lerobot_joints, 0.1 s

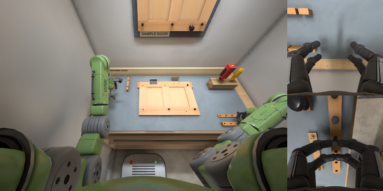R joints 59 8 59 36 133 130 -106, 338 -626 43, 0 0 -100, -100 0 0, 8, tips 18 -12 130, 18 13 130, -18 6 129, -18 -6 129. L joints 2 1 60 57 105 165 102, 535 215 102, 0 0 -100, -100 0 0, 69, tips 19 42 147, 18 -43 146, -18 -43 147, -18 42 146. Torso joints 723. Base. Head 0 56. Camera 104 -3 707, 56 0 -83, 0 -100 0
{"right_j1.pos": 59.0, "right_j2.pos": 8.2, "right_j3.pos": 59.2, "right_j4.pos": 35.9, "right_j5.pos": 133.1, "right_j6.pos": 129.7, "right_j7.pos": -105.6, "right_grip.pos": 7, "right_thumb_x.pos": 18.4, "right_thumb_y.pos": -12.0, "right_thumb_z.pos": 129.9, "right_index_x.pos": 18.4, "right_index_y.pos": 12.5, "right_index_z.pos": 130.0, "right_middle_x.pos": -18.4, "right_middle_y.pos": 6.1, "right_middle_z.pos": 129.4, "right_ring_x.pos": -18.4, "right_ring_y.pos": -5.6, "right_ring_z.pos": 129.3, "left_j1.pos": 2.4, "left_j2.pos": 1.0, "left_j3.pos": 60.3, "left_j4.pos": 57.1, "left_j5.pos": 104.9, "left_j6.pos": 164.9, "left_j7.pos": 102.3, "left_grip.pos": 55, "left_thumb_x.pos": 18.5, "left_thumb_y.pos": 42.4, "left_thumb_z.pos": 146.5, "left_index_x.pos": 18.4, "left_index_y.pos": -42.6, "left_index_z.pos": 146.5, "left_middle_x.pos": -18.4, "left_middle_y.pos": -42.8, "left_middle_z.pos": 146.5, "left_ring_x.pos": -18.4, "left_ring_y.pos": 41.8, "left_ring_z.pos": 146.1, "t1.pos": 722.7, "forward.pos": 0.0, "left.pos": 0.0, "turn_left.pos": 0.0, "pan.pos": -0.1, "tilt.pos": 56.0}

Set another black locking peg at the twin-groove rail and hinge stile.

{"right_j1.pos": 55.9, "right_j2.pos": 4.9, "right_j3.pos": 63.2, "right_j4.pos": 37.2, "right_j5.pos": 130.7, "right_j6.pos": 133.4, "right_j7.pos": -104.9, "right_grip.pos": 0, "right_thumb_x.pos": 18.4, "right_thumb_y.pos": -2.4, "right_thumb_z.pos": 124.8, "right_index_x.pos": 18.4, "right_index_y.pos": -2.5, "right_index_z.pos": 122.0, "right_middle_x.pos": -18.4, "right_middle_y.pos": -6.9, "right_middle_z.pos": 121.4, "right_ring_x.pos": -18.4, "right_ring_y.pos": 7.4, "right_ring_z.pos": 121.3, "left_j1.pos": 2.4, "left_j2.pos": 1.1, "left_j3.pos": 60.1, "left_j4.pos": 57.1, "left_j5.pos": 105.0, "left_j6.pos": 164.8, "left_j7.pos": 102.3, "left_grip.pos": 55, "left_thumb_x.pos": 18.5, "left_thumb_y.pos": 42.3, "left_thumb_z.pos": 146.4, "left_index_x.pos": 18.4, "left_index_y.pos": -42.4, "left_index_z.pos": 146.5, "left_middle_x.pos": -18.4, "left_middle_y.pos": -43.0, "left_middle_z.pos": 146.5, "left_ring_x.pos": -18.4, "left_ring_y.pos": 42.1, "left_ring_z.pos": 146.1, "t1.pos": 722.6, "forward.pos": 0.0, "left.pos": 0.0, "turn_left.pos": 0.0, "pan.pos": -0.1, "tilt.pos": 56.0}
